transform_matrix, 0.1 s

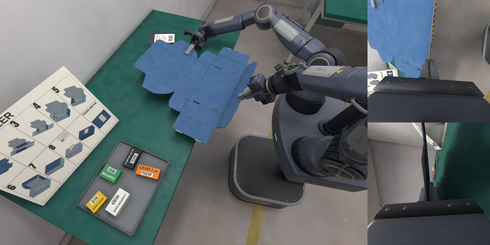R 648 -274 99, 30 96 0, 20 -7 -98, 3. L 368 -27 123, 59 -17 -79, -76 22 -61, 3. Base. Camera 504 473 711, 11 -49 -87, -98 -20 -1
right matrix: 0.933 0.205 0.296 0.648 -0.289 -0.066 0.955 -0.274 0.215 -0.977 -0.002 0.099; gripper: 0.003
left matrix: -0.283 -0.759 0.586 0.368 -0.959 0.222 -0.174 -0.027 0.002 -0.612 -0.791 0.123; gripper: 0.003
base: 0.000 0.000 0.000

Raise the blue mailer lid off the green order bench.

right matrix: 0.890 0.368 0.271 0.651 -0.250 -0.105 0.963 -0.268 0.382 -0.924 -0.001 0.101; gripper: 0.000
left matrix: -0.261 -0.764 0.589 0.374 -0.965 0.211 -0.154 -0.030 -0.006 -0.609 -0.793 0.103; gripper: 0.000
